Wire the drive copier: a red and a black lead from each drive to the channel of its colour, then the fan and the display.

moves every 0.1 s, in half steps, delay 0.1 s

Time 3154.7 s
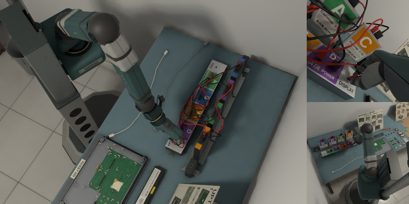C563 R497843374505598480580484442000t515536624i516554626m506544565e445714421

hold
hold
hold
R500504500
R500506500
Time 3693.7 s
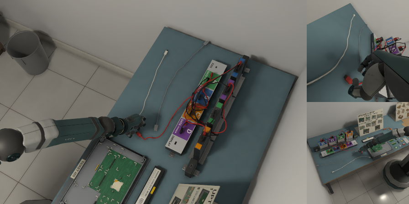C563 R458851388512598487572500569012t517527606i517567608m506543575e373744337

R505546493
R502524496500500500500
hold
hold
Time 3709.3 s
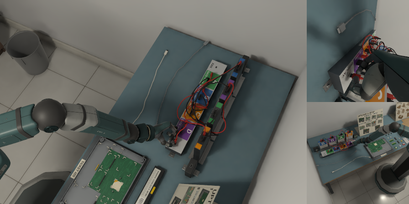C563 R498844375565565460547507588003t518533607i518557609m506545563e405732357

hold
hold
hold
R501500502
R501502502
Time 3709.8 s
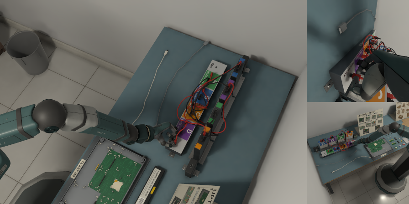C563 R498844375565565460547506588003t518533607i518557609m506545563e405733357

R500504500
R500504500
hold
hold
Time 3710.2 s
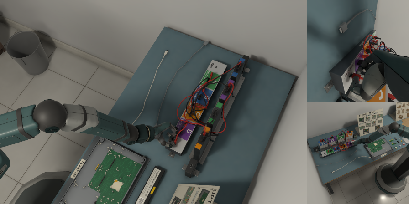C563 R498845375565565460547506588003t518533607i518557609m506545563e405734357

hold
R500500500503502500500
R499502498506504498500
R499502498506504495500
R499502498505504496500
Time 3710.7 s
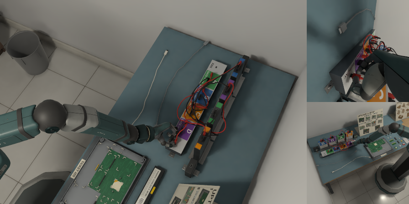C563 R498845375565565461549503587003t518533607i518557609m506545563e405734357

R500502500503502498500
hold
R500500500
hold
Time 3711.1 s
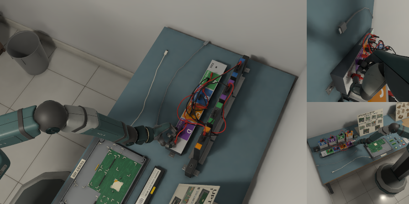C563 R498846375566565461550501587003t518533607i518557609m506545563e405735357

hold
R499500498502502499500
R499502498504502499500
R500504500504502499500
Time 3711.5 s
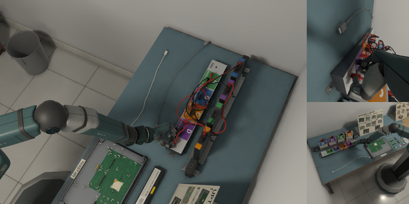C563 R498846374566565462551500586003t518533607i518557609m506545563e405735357

R500502500503502498500
hold
hold
R500500500
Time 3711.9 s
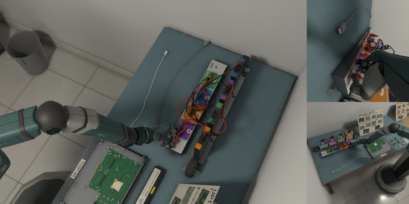C563 R498846374566565462551498586003t518533607i518557609m506545563e405735356

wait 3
Rt500511494i502490494
Rt500504498i501496498
Rt500499500i500501500
Rt500496501i499503500
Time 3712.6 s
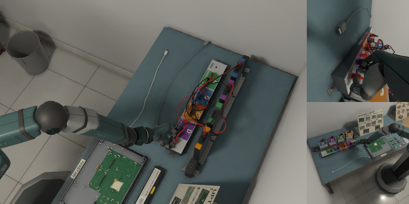C563 R498846374566565462551498586003t517533607i519557609m506545563e405735356

Rt500494501i499506500
Rt500494500i499509499m500499505
Rt500498499i499506499m500498507
Rm500498507
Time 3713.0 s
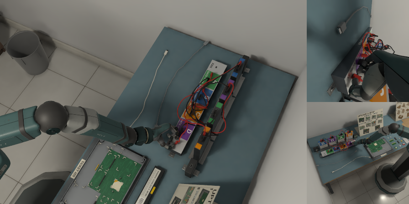C563 R498846374566565462551498586012t517527608i518564609m506545565e405735356

Rt500501499m500499507
Ri500500499m500500505
hold
R498500501
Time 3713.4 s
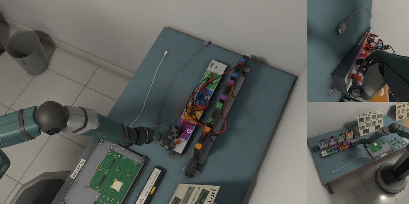C563 R498846374566565462551498586011t517528607i517566608m506543573e405735356

R491500505501500502500
R481500508
R474498500
R473498486
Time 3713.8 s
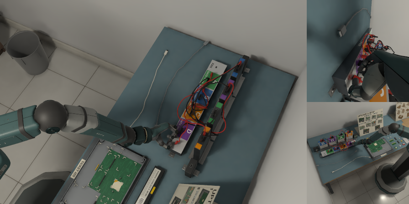C563 R496846375566566463551497586011t517528607i517566607m506543574e405733357

R471498470499502498500
R469498458497504500500
R464498445497506500500
R460496440496506498500
